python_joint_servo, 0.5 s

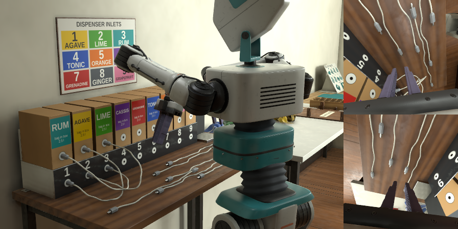R joints 104 32 -107 94 -99 94 -56, 529 -243 996, 18 -38 -91, 90 44 -1, 25. L joints 115 23 -117 109 -76 93 -8, 392 187 996, -3 42 -91, -100 -8 0, 25. Torso joints 398. Base. Camera -1018 1056 1451, 81 -54 -21, -56 -83 -1
right.servo_j([1.813, 0.563, -1.872, 1.648, -1.730, 1.636, -0.975])
right.gripper.move(0.025)
left.servo_j([2.006, 0.405, -2.041, 1.904, -1.328, 1.619, -0.139])
left.gripper.move(0.025)
torso.move(0.398)
base.move(0.000, 0.000, 0.000)

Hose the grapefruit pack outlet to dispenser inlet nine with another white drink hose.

right.servo_j([1.682, 0.504, -1.919, 1.496, -1.816, 1.528, -0.951])
left.servo_j([1.867, 0.385, -2.111, 1.816, -1.358, 1.536, 0.064])
